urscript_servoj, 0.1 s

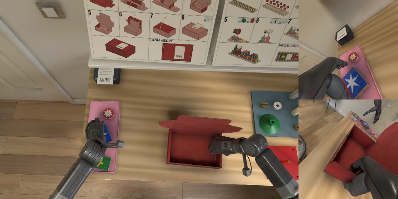R joints 79 26 -74 70 97 -70 -52, 562 -76 27, 1 -9 -100, 1 100 -9, 5, tips 14 36 123, 20 55 124, 5 56 124, -13 57 122, -28 57 110. L joints 70 71 -63 97 55 -66 49, 546 446 77, -1 0 -100, -94 -34 1, 96, tips 15 16 121, 21 -106 124, 4 -110 123, -12 -110 120, -28 -108 100. Torso joints 207. Base. Camera 369 202 1163, 33 6 -94, 16 -99 -1
servoj([1.3800, 0.4578, -1.2982, 1.2285, 1.6847, -1.2223, -0.9091]) # right
rq_move(243) # right
set_thumb([0.014, 0.036, 0.123]) # right
set_index([0.020, 0.055, 0.124]) # right
set_middle([0.005, 0.056, 0.124]) # right
set_ring([-0.013, 0.057, 0.122]) # right
set_little([-0.028, 0.057, 0.110]) # right
servoj([1.2153, 1.2418, -1.1071, 1.6929, 0.9538, -1.1462, 0.8531]) # left
rq_move(0) # left
set_thumb([0.015, 0.016, 0.121]) # left
set_index([0.021, -0.106, 0.124]) # left
set_middle([0.004, -0.110, 0.123]) # left
set_ring([-0.012, -0.110, 0.120]) # left
set_little([-0.028, -0.108, 0.100]) # left
set_torso([0.207])
set_base([0.000, 0.000, 0.0000])

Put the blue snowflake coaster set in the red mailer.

servoj([1.3715, 0.4552, -1.3027, 1.2241, 1.6834, -1.2183, -0.9114]) # right
rq_move(255) # right
set_thumb([0.016, 0.055, 0.116]) # right
set_index([0.020, 0.048, 0.121]) # right
set_middle([0.004, 0.054, 0.124]) # right
set_ring([-0.012, 0.055, 0.121]) # right
set_little([-0.029, 0.056, 0.109]) # right
servoj([1.2000, 1.2073, -1.1085, 1.6516, 0.8620, -1.2052, 1.0207]) # left
set_index([0.021, -0.110, 0.122]) # left
set_ring([-0.012, -0.111, 0.120]) # left
set_little([-0.028, -0.109, 0.100]) # left
set_base([0.000, 0.000, 0.0002])
